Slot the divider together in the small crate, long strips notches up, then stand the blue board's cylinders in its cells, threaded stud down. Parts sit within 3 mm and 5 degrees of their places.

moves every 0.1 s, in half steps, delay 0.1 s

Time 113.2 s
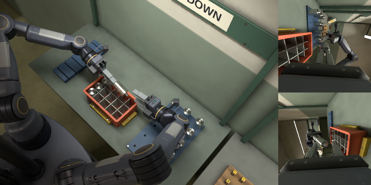C560 R508742381431528566520596480050e514675293 L484739394568531434522405478008e370695435

R546524508472502471500 L496510510526500528500
R546522508471500470500 L493508510528500529500
R545524507471500470500 L493506513528500529500
R545522507474500470500 L493504513528500526500
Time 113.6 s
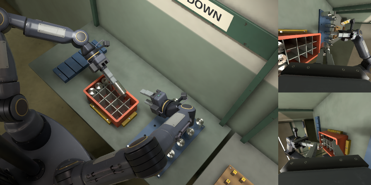C560 R518747383439554558539584462050e512672298 L483741397559556442541417461008e376679425

R548522507474500470500 L493506513528500526500
R548522507472500471500 L491506514528500529500
R548522507471500470500 L491504514528500529500
R548522507471500470500 L490504512528500529500
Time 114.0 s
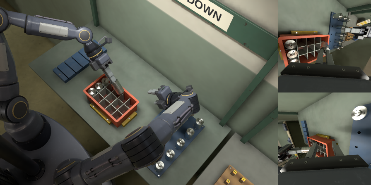C560 R528752385453576545555565447050e510672306 L482743400545577456556437446008e383670417

R548518504472500471500 L490504512528500526500
R548518504472500471500 L491502514528500526500
R548518504474500470500 L491502514526498528500
R549520505473500468500 L490502515528498529500
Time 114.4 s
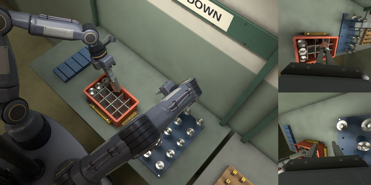C560 R538756386470591528566541437050e508673316 L481744403529592472566460436008e390666411

R549518505471500470500 L488502514528500529500
R548516504472500471500 L488504514526500528500
R544514503475500474500 L490508512525500526500
R535510502481500477500 L493514510521500522500
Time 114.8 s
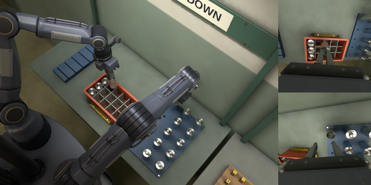C560 R549760387490599509572514432050e505677327 L479745406509599491572487432008e399665407

R524506502486500483500 L496518504514500514500e530508502
R513502499 L494516500507500507500
R504500499496500496500 L496508498
hold
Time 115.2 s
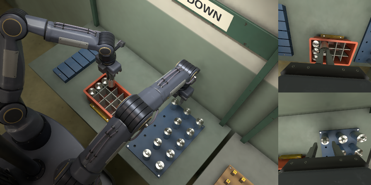C560 R553762388500600501572501431050e504678331 L478748407500600500572500431008e403666407

R497498500500500500500
hold
R499506499 L499504499
R497518497 L499514499
